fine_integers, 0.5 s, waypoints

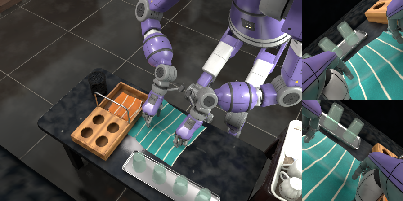R 400 -167 461, 0 0 -100, 100 3 0, 36, tips 15 12 125, 15 81 125, 7 44 74, -10 41 66. L 407 -12 461, 0 0 -100, -100 8 0, 34, tips 15 -13 124, 15 -80 126, 7 -44 74, -10 -40 66. Base. Camera 958 252 1485, -49 -38 -79, -61 79 0
39984,-16700,46063,21824,22573,10,3553,1515,1188,12451,1533,8114,12531,652,4367,7377,-984,4066,6553,40702,-1177,46119,-21265,23122,36,3409,1488,-1291,12437,1501,-8047,12556,654,-4352,7447,-985,-4021,6644,0,0,0

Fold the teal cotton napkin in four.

39972,-16695,44816,21820,22571,16,3597,1544,1171,12452,1536,8135,12532,654,4370,7301,-983,4066,6562,40689,-1171,44750,-21263,23125,55,3506,1473,-1325,12449,1503,-8067,12557,645,-4354,7422,-986,-4060,6606,-26,48,0
